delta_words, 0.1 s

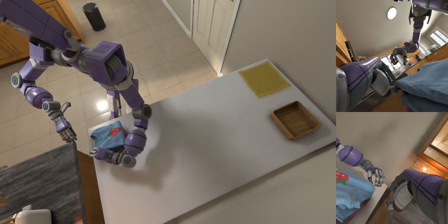R -628 868 323, 33 81 -48, 45 -59 -67, 34, tips 14 22 124, 21 71 125, 4 72 125, -12 72 121. L -506 926 245, -80 58 17, 56 82 -13, 18, tips 15 -30 124, 21 -64 125, 4 -63 125, -13 -64 122. Base. Camera 1833, -8 88 47, 100 9 0

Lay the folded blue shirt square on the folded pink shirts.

R right 0 open 1t500500500i500500500m500500500r500499500 L left 1 up 2 open 8t500503500i500498500m500498500r500497500 B500500500
